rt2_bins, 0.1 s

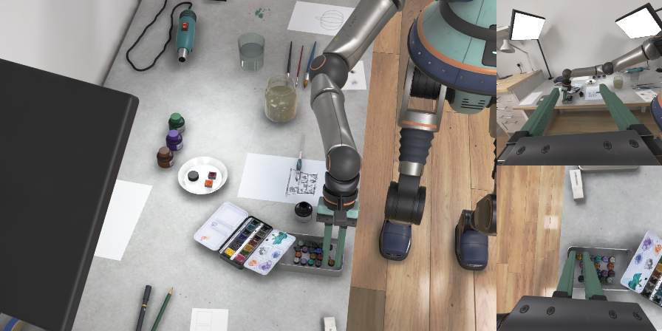R 631 -324 31, 35 -1 -93, -2 -100 1, 14. L 387 67 328, 17 -98 -7, -98 -17 -9, 80. Camera 1517 -312 1313, -65 -13 -75, -17 98 -3

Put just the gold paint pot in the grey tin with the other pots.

0 128 128 124 128 128 128 222 128 128 128 128 128 128 0
